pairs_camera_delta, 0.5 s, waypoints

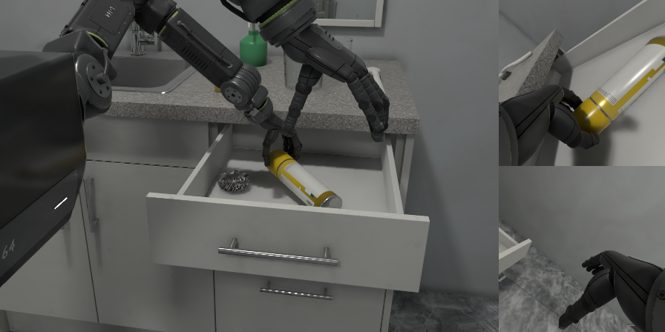R 96 -47 594, 0 92 40, 98 8 -17, 81, tips 13 -10 103, 18 89 104, 3 90 105, -11 90 102, -24 88 86. L 70 -14 1169, -5 92 38, -93 10 -35, 52, tips 14 -8 105, 17 -73 105, 4 -72 105, -11 -69 103, -24 -69 92. Camera 518, 0 -92 -40

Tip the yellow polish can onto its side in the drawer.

R: position x=+0 y=+0 z=-1 rotation rx=+0.0 ry=+0.0 rz=-0.1 | L: position x=-8 y=+28 z=+16 rotation rx=-0.1 ry=+0.2 rz=+0.8 grip=-15 thumb thumb_x=-4 thumb_y=-13 thumb_z=-1 index index_x=+1 index_y=+8 index_z=+0 middle middle_x=+0 middle_y=+2 middle_z=+0 ring ring_x=+0 ring_y=+3 ring_z=+0 little little_x=+0 little_y=-1 little_z=+0
